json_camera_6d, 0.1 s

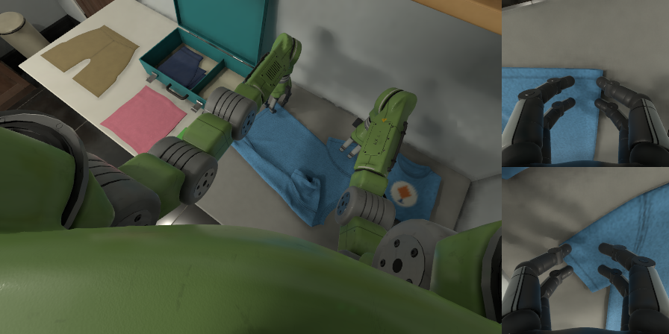R 385 -75 779, 0 36 93, -74 63 -24, 37, tips 18 -26 147, 18 26 146, -18 27 146, -18 -27 146. L 103 -260 844, 0 35 94, 74 -63 23, 29, tips 18 22 147, 18 -23 146, -18 -23 147, -18 23 147. Base. Camera 1513, 0 -35 -94
{"right": {"position": [0.385, -0.075, 0.779], "rotation": [0.670, 0.693, -0.267, -0.743, 0.627, -0.236], "gripper": 0.037, "thumb": [0.018, -0.026, 0.147], "index": [0.018, 0.026, 0.146], "middle": [-0.018, 0.027, 0.146], "ring": [-0.018, -0.027, 0.146]}, "left": {"position": [0.103, -0.260, 0.844], "rotation": [-0.671, -0.696, 0.255, 0.741, -0.629, 0.234], "gripper": 0.029, "thumb": [0.018, 0.022, 0.147], "index": [0.018, -0.023, 0.146], "middle": [-0.018, -0.023, 0.147], "ring": [-0.018, 0.023, 0.147]}, "base": [0.000, 0.000, 0.000]}

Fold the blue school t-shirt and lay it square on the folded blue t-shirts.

{"right": {"position": [0.385, -0.075, 0.780], "rotation": [0.670, 0.693, -0.268, -0.743, 0.627, -0.236], "gripper": 0.037, "thumb": [0.018, -0.027, 0.147], "index": [0.018, 0.026, 0.146], "middle": [-0.018, 0.026, 0.146], "ring": [-0.018, -0.027, 0.146]}, "left": {"position": [0.104, -0.259, 0.847], "rotation": [-0.668, -0.698, 0.258, 0.744, -0.627, 0.230], "gripper": 0.029, "thumb": [0.018, 0.022, 0.147], "index": [0.018, -0.023, 0.147], "middle": [-0.018, -0.023, 0.147], "ring": [-0.018, 0.023, 0.147]}, "base": [0.000, 0.000, 0.000]}
